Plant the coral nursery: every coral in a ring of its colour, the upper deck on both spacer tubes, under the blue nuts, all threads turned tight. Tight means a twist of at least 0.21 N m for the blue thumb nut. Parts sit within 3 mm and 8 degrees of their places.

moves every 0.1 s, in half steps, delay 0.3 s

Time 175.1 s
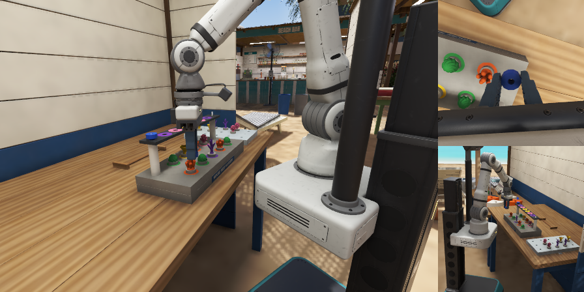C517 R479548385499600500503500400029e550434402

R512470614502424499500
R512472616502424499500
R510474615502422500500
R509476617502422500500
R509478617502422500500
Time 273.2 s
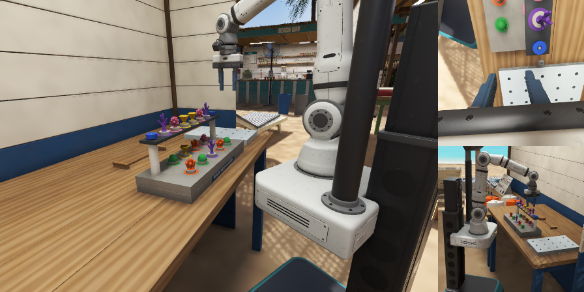C517 R506515478500600501408500540043e570431415

hold
hold
hold
hold
hold
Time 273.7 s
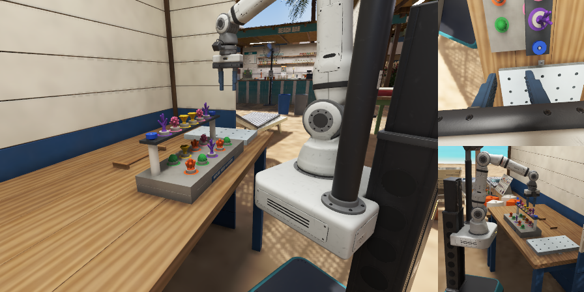C517 R506515478500600501408500540043e570431415

done
